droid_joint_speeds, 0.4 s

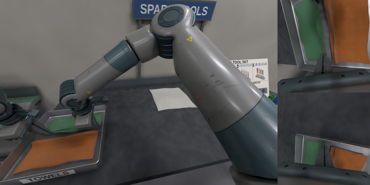R joints 124 -6 -116 103 -81 61 14, 540 130 29, 33 -1 -94, -94 2 -33, 3. L joints 125 66 -123 128 -96 71 150, 543 356 27, 33 -1 -94, -94 1 -33, 4. Torso joints 551. Base. Head -11 32. Camera 143 -15 448, 83 -17 -53, -20 -98 0

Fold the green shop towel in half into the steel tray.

[0.00, 0.01, 0.01, 0.02, -0.01, -0.01, 0.01, 0.86, 0.01, 0.00, 0.00, 0.01, 0.00, 0.02, 0.01, 0.92, 0.000, 0.000, 0.000, 0.000, 0.00, 0.00]
